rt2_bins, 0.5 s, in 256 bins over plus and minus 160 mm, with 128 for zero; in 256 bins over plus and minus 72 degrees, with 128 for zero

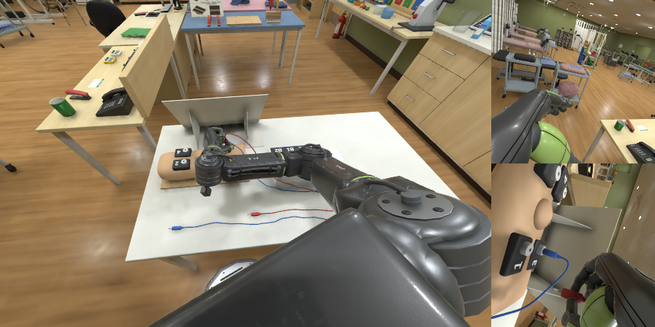R 503 -173 205, 36 -83 -43, 91 41 -2, 1, tips 18 34 106, 18 56 108, 7 45 62, -10 43 55, -22 42 51. L 422 410 587, 82 -18 -54, -31 -94 -16, 96, tips 15 12 123, 21 -106 124, 4 -106 125, -13 -107 122, -28 -104 102. Base. Head -27 53. Camera 88 -32 649, 53 -27 -80, -45 -89 0

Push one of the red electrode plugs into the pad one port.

0 139 158 96 127 127 128 255 128 128 128 128 128 128 128 128 128 128 128 128 128 128 128 128 128 128 128 128 128 0 128 128 128 128 128 128 128 128 128 128 128 128 128 128 128 128 128 128 128 128
